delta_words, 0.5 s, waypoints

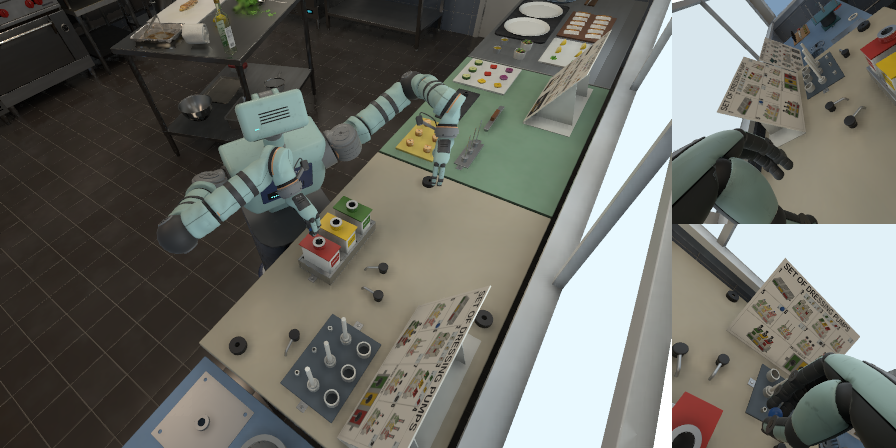R -117 765 623, 0 100 -1, 61 -1 -79, 6, tips 13 29 104, 20 48 105, 5 49 105. L 246 769 807, 0 100 0, 15 0 99, 46, tips 13 -10 104, 20 -68 106, 5 -68 105. Base. Camera 1019, -5 77 64, 100 7 0

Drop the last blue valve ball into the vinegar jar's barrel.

R right 6 down 92 away 38 tipaway 1 close 6t501510497i499494498m500496498 L up 1 tipaway 0 close 1t500500500i500500500m500500500 B500500500
